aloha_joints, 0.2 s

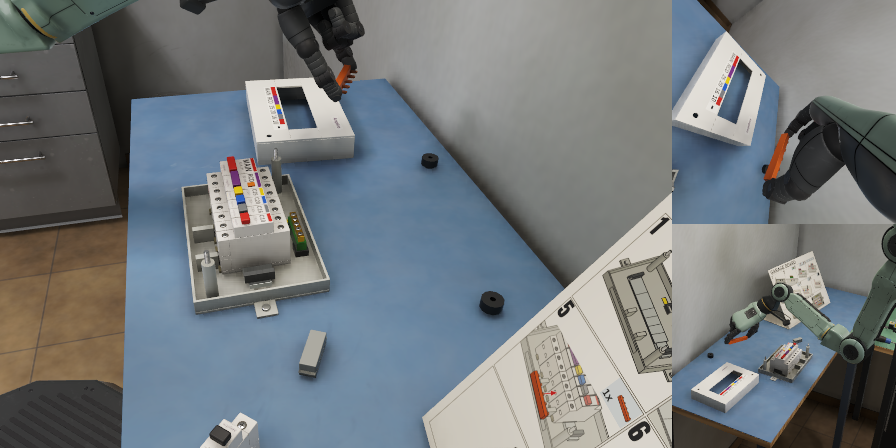R joints 56 7 107 27 -76 -79, 455 -410 153, 13 -48 -87, 97 25 0, 54, tips 19 7 148, 20 107 150, 8 54 76, -13 52 68. Torso joints 791. Base. Camera -196 -732 451, 71 35 -61, 46 -89 3
[0.984, 0.126, 1.867, 0.471, -1.327, -1.371, 0.47, 0.019, 0.007, 0.148, 0.020, 0.107, 0.150, 0.008, 0.054, 0.076, -0.013, 0.052, 0.068, 0.791, 0.000, 0.000, 0.000]

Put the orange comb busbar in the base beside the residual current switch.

[1.097, 0.074, 1.933, 0.582, -1.428, -1.521, 0.33, 0.020, 0.024, 0.148, 0.020, 0.092, 0.150, 0.008, 0.053, 0.077, -0.013, 0.052, 0.068, 0.791, 0.000, 0.000, 0.000]
